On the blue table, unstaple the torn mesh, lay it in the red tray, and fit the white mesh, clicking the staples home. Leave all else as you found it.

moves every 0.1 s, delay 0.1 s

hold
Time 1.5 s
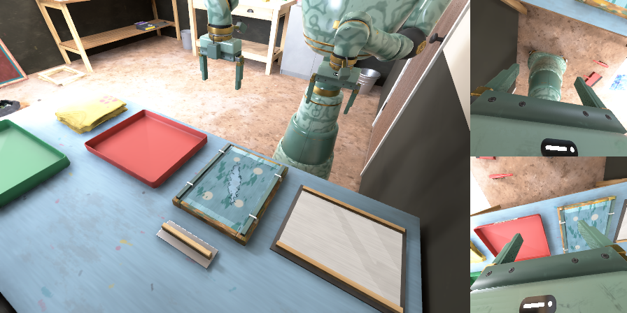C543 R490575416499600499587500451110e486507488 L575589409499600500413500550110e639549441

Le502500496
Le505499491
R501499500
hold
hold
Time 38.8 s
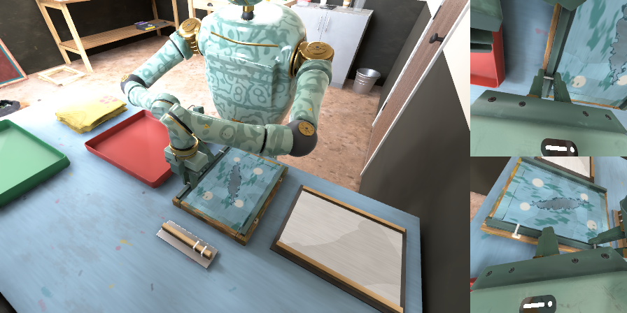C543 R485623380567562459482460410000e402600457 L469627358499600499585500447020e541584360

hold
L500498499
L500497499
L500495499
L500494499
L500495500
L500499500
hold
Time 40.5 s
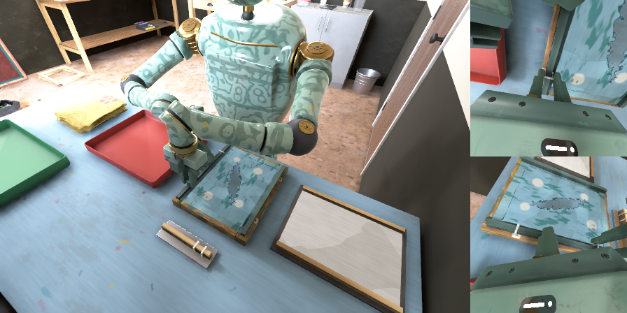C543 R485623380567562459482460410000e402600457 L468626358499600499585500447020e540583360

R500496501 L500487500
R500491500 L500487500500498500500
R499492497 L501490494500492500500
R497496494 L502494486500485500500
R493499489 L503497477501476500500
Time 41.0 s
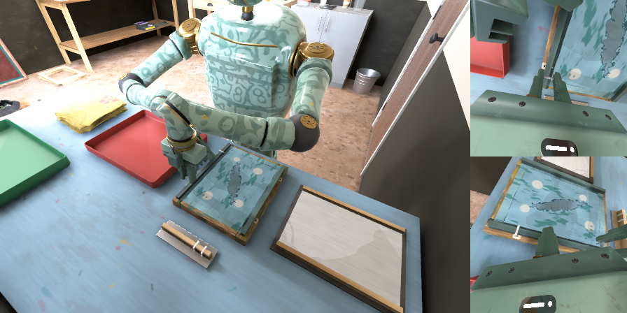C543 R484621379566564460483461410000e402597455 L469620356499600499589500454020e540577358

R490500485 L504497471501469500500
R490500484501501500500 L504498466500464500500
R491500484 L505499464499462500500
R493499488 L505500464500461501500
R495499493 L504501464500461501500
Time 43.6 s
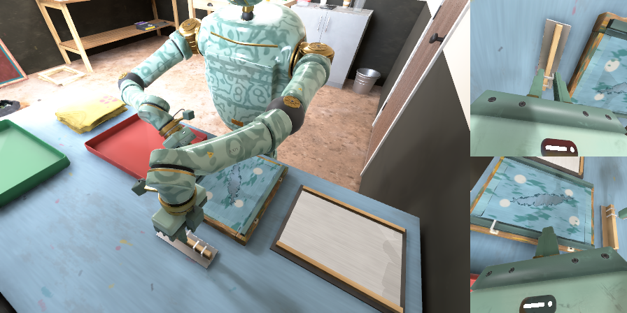C543 R478621370565564460482462409000e404596452 L473622315499600500553500585020e529569362

L500510501
L500511501
L500511500
L501509500
L500507501
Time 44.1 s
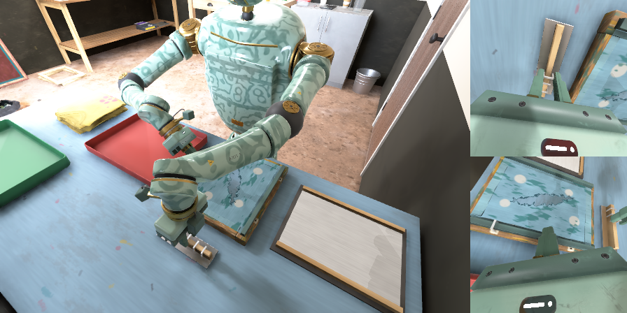C543 R478621370565564460482462409000e404596452 L473628316498600500553501585020e529572362

L500505501
L500503500
hold
hold
hold
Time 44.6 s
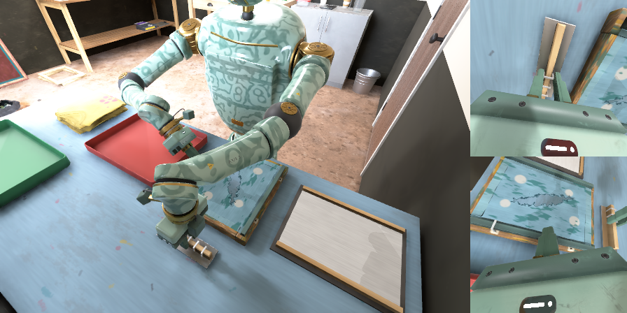C543 R478621370565564460482462409000e404596452 L473630316498600500553501585020e529573363

hold
L500500500500500500513
hold
hold
hold
L501498501
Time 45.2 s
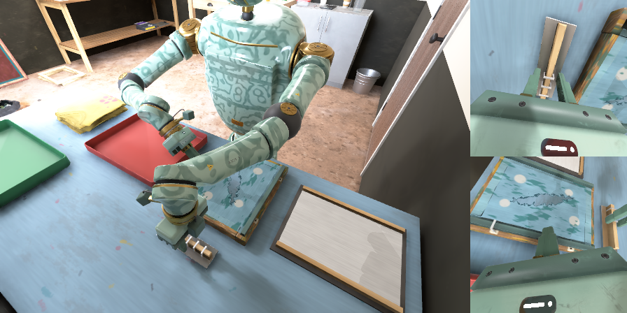C543 R478621370565564460482462409000e404596452 L473630315498600500552500585033e529573363

L501495501
L500491501
L500486501
L502485501500499500500
L510488506500494500500
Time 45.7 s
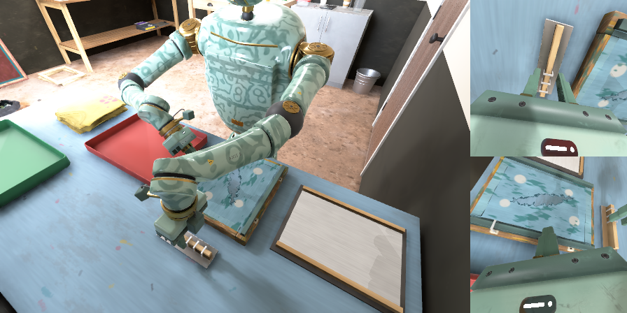C543 R478621370565564460482462409000e404596452 L473625316498600500552501585033e530571362

L519492513500487500500
R501500500 L530494522500479500500
L537493531501473500500
L539493539501469500500
L536494544501468499500
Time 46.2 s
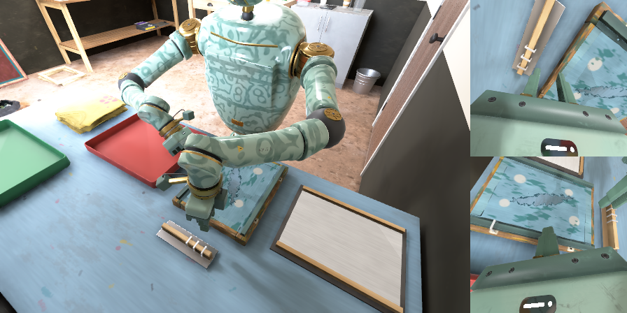C543 R478621370565564460482462409000e404596452 L488621328498600498515502599033e558571354

L530495549502467499500
L523495554502466499500
L513496559502466499500
L504497565502466500500
L495497569502467500500
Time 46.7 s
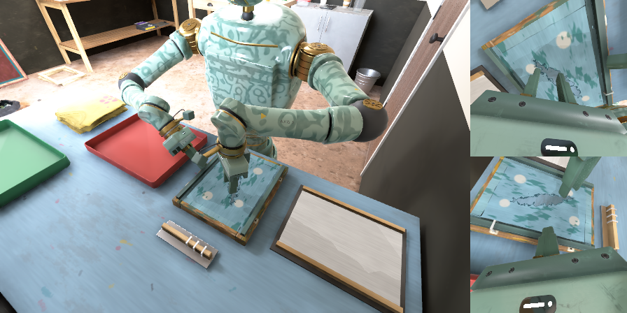C543 R478621370565564460482462409000e404596452 L498619357499600499455501589033e571564354

L489498572501467499500
L485499569501470499500
L484500562501474500500
L488500546501481500500
L492501531501487500500
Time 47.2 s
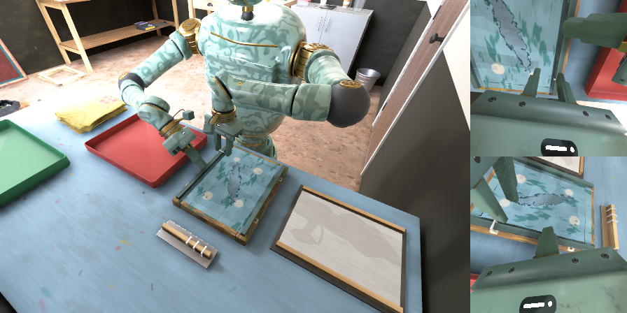C543 R478621370565564460482462409000e404596452 L492619390500600499418501557033e554554354

L495500516501493500500
L498500506
hold
hold
hold
hold
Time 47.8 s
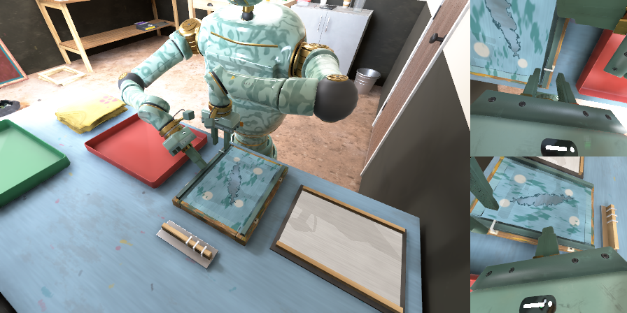C543 R478621370565564460482462409000e404596452 L491619394500600500415500552033e551553355

hold
R500502500 L500506501
R500504500499499500500 L500513502
R500506500 L501515502
R500506500 L501513502
R500506501 L501510501
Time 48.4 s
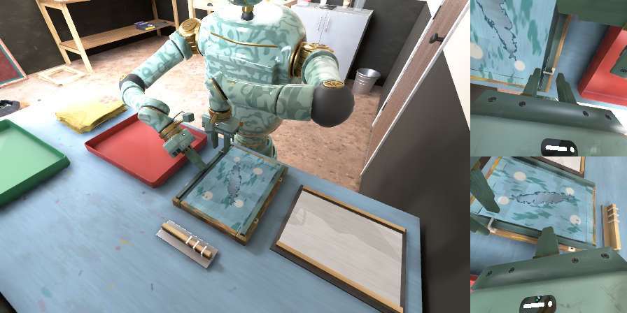C543 R478623370566564460483461410000e404597452 L491625394500600500415500552033e550557355

R500505501 L500508500
R500508501 L500505500
R500510501 L500503500
L500501500
hold
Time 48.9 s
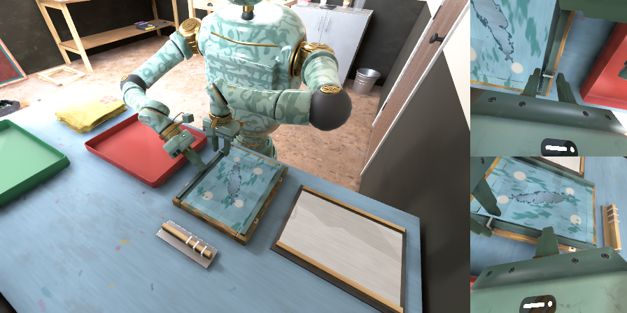C543 R478623370566563459483460410000e404598453 L491627394500600500415500552033e550559355

L500499500500500500467
hold
L499499500
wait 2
L499498500
L499496500
L499495500
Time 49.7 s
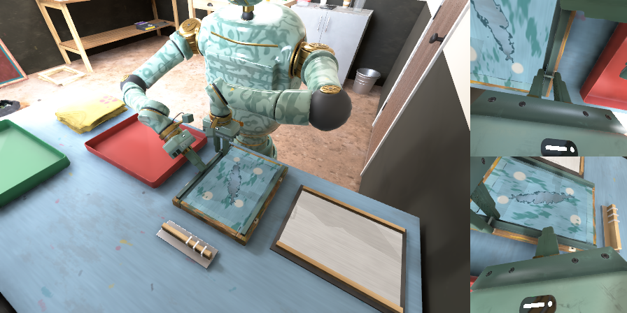C543 R478623370567562459482460410000e404598453 L491627394500600500415501552020e550559355

L499494500
L500497500
L500498500
hold
hold
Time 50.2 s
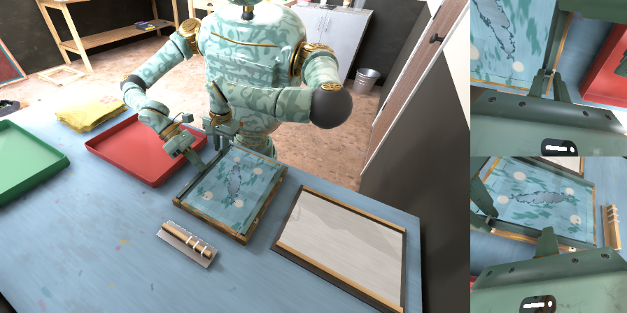C543 R478623370566562459482460410000e404598453 L491626395500600500415500552020e550558355

hold
hold
L500500499
L500500498
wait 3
R501506500 L500495500
R501501500 L500489500
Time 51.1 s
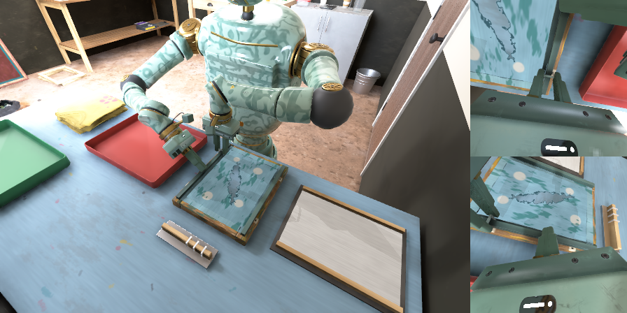C543 R478623370566562459482460410000e404598453 L491626394500600500415500552020e550558355

R501495501501500502500 L500486499
R499490502500499502524 L500487498500501500500
R493490507500495506500 L499491487500507500500
R486492513500489511500 L498495472500515500500
R480494519501481518500 L497497453500525500500
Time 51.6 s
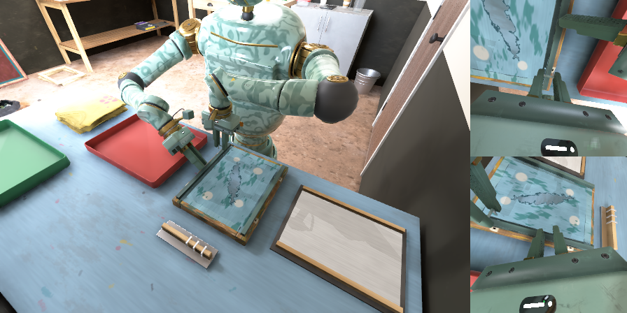C543 R476620372564568463490460409024e402592452 L490620390500600500419500558020e554555354

R476493522501475523500 L496498440500532500500
R481493520501472526500 L493498433499536500500e513522498
R489493515501471528500 L489499431499538501500
R502493507501470529500 L485501432499539501500
R514494498501470528500 L481502434499540501500
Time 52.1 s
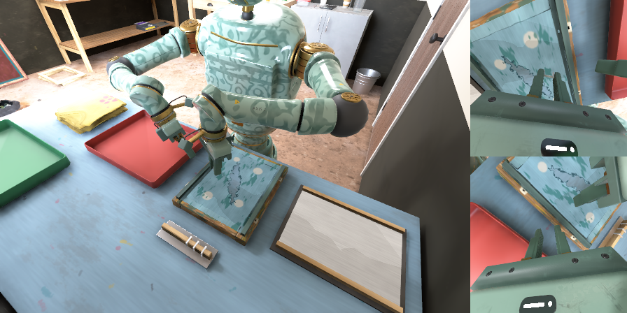C543 R468617381539591488548469418024e404574442 L486619357500600501467499595020e558565354

R523495491501472526500 L477502436498540501500
R525496488501477523500 L474503440498539501500
R521497490501483517500 L473503446498535501500
R515498494500489510500 L475504456498530501500
R508499497500494505500 L481504469498523501500
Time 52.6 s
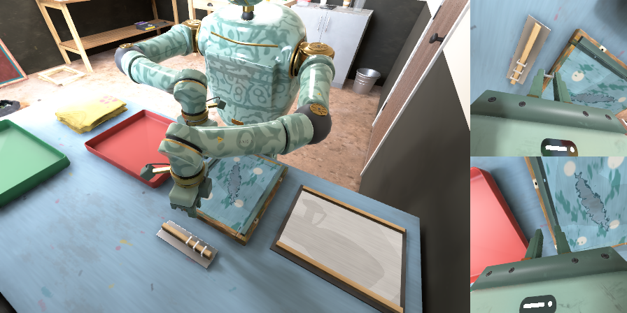C543 R478615376504600499583497444024e423563426 L475620328499600502530498595020e541570357

L487503480498515501500
L493501489498508500500
hold
hold
hold
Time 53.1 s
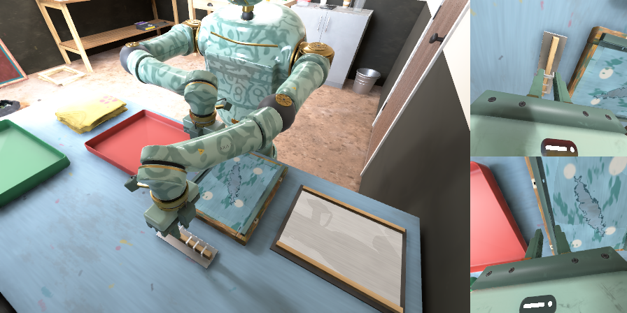C543 R480615375499600499586501449024e427562424 L469621318499600501553500585020e525569364

hold
hold
L500499502
hold
hold
L500500501
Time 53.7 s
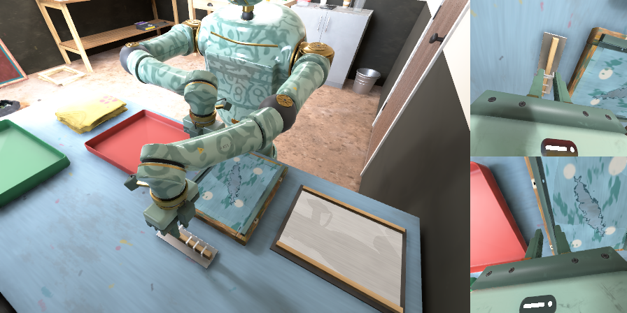C543 R480615375499600499586500449024e426562424 L469621318499600501553500585020e525569364

hold
L500499501
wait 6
L501499500
hold
hold
hold
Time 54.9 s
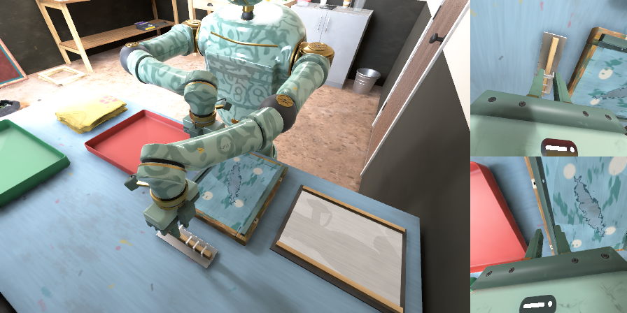C543 R480615375499600499586500449024e426562424 L469621318499600501553500585020e525569364

R500509500e500511500 L501503500
R500518500 L502507499
R500522500499500499500 L502510498500501501500
R500521501 L502510499
R500517501 L501510501
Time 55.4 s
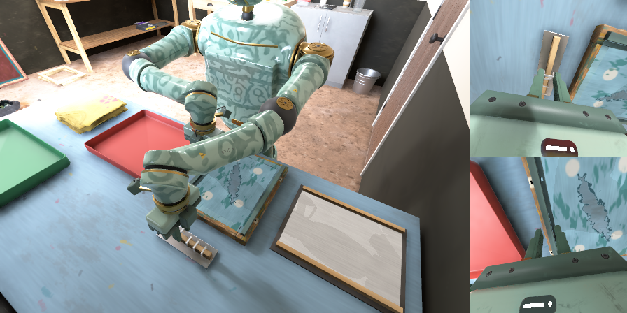C543 R479623375500600499586499449024e426569424 L469625318498600501553500585020e526571364

R500512501 L500511501
R500507500 L500510501
R500503500500500500476 L500508501
L500505500
L500503500
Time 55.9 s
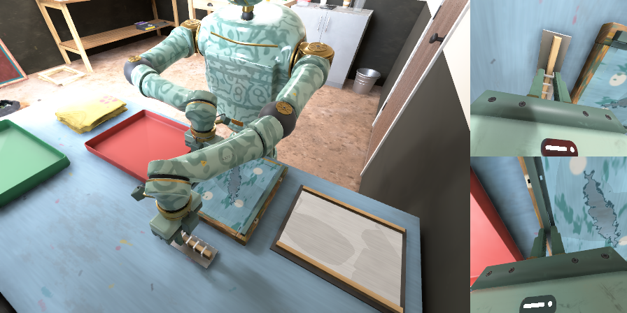C543 R479627375500600499586499449011e426571424 L469630318498600501553501585020e526573364

R500500501
hold
hold
R500497500 L500501500
R500494500 L500500500500500500513
R500491500
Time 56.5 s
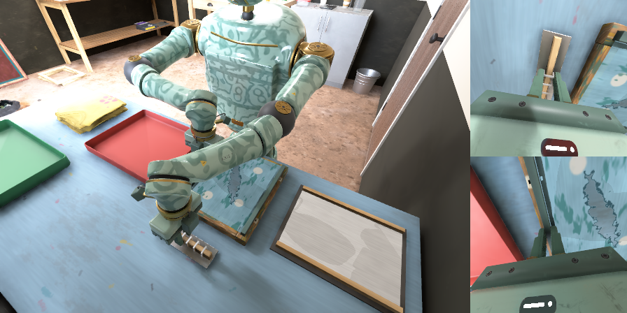C543 R479626375500600499586499449011e426571425 L469630318498600501553501585020e526573364

R500488500 L500499500
R500485500 L501495501
R498484501500499500500 L501490501
R488487502500494500500 L500486500
R474492504500487500500 L502485500500500500492
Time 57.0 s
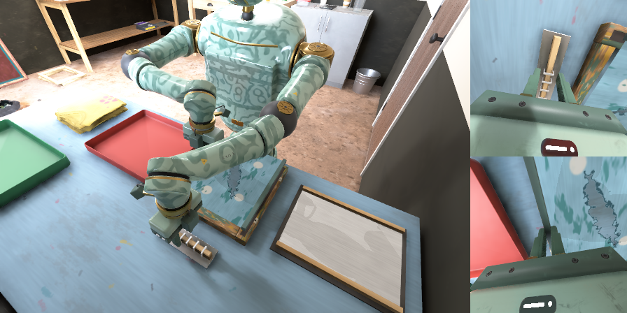C543 R479620375500600499587499450011e426567424 L470627318498600501553501585033e526573364

R457494506500479500500e472508517 L511488498
R447495507500474500500e467512523 L525491495
R443497507501470500500e467513526 L541491491
R442497507501468500500 L554490489500499499500
R444498506500467500500 L562490487
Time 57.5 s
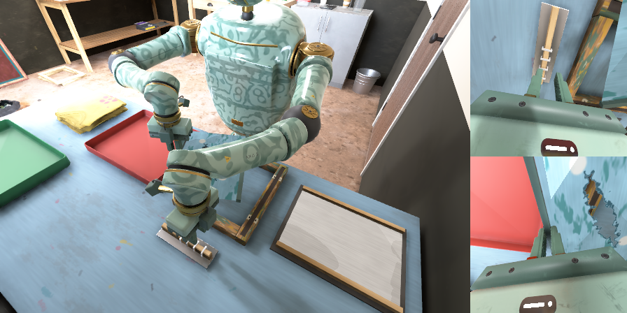C543 R453617378501600499600499493011e411570434 L482621314498600500553501585025e539572358

R448499506500467500500 L564490486e557497491
R452501508500468501500 L566491486e555495495
R454501509500468501500 L567492486
R458503510500468500500 L566493486
R462504511500468500500 L565494486
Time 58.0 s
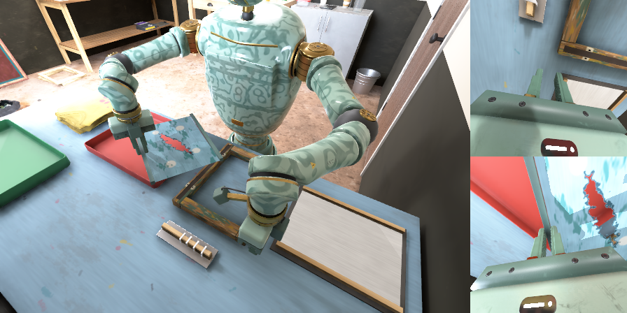C543 R426617382500600500586500551011e400577447 L517617307498600500552501585025e569571354

R468504512500471500500e492515517 L565495486500499499500
R474504513500474500500 L565496486500499499500
R482505511500481500500 L559497487
R488504507500488500500 L551498489
R494502504500494500500 L537500492
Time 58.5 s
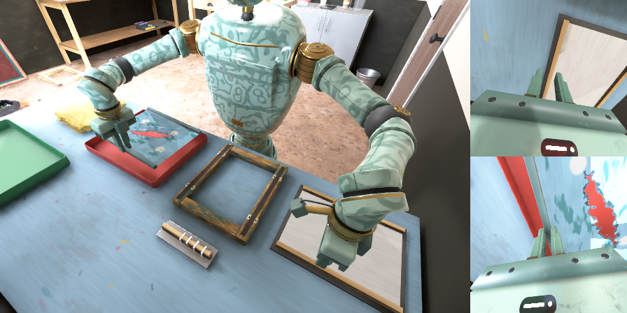C543 R412620388500600500553500585011e396584456 L552615299499600500552500585025e592571359

L524501495500500499500
L512500498
hold
hold
hold
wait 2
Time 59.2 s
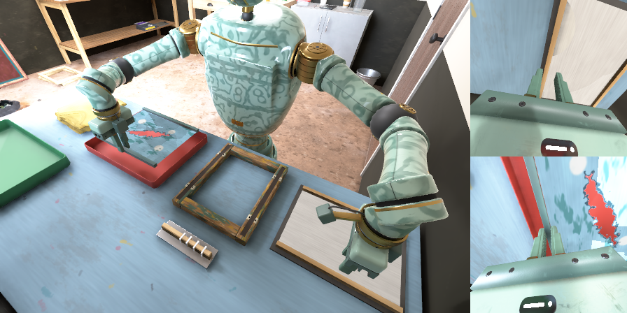C543 R411620388500600500552500586011e395584456 L558615297500600500552500585025e594571360

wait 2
R501506500501500501500 L499509501
R500512499 L498520502
R500516499501500501500 L498527501
R500516500 L499527501499500501500
R500514501500500501500 L500523501
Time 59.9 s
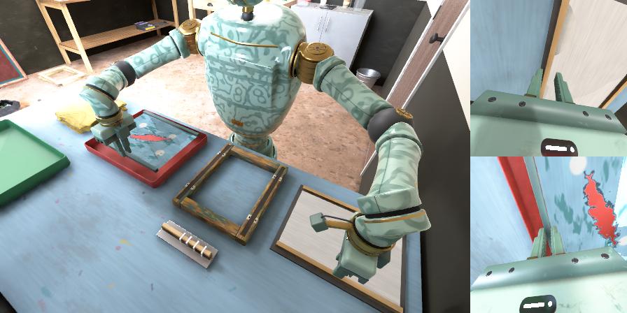C543 R411626388499600502551499586011e397588456 L557626298500600500552500585025e594575360

R500513501 L500518501
R501510500 L500513501
R501508500 L500509501
R500504501 L500504500
R500503501 L500501500500500500475
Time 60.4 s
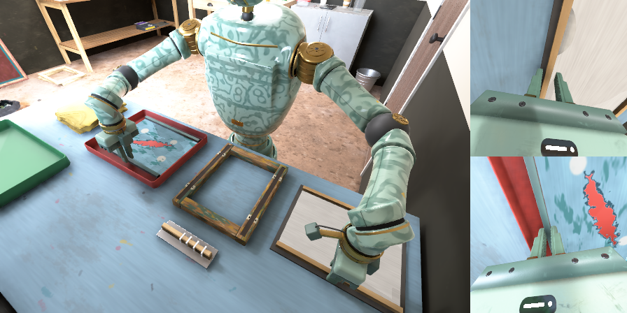C543 R411632388498600501552500586011e398591457 L557632298499600499552501585025e594578361

R500503501
R500503501
hold
hold
L500500500
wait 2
R500501501
R500500501501500500513
L500497500
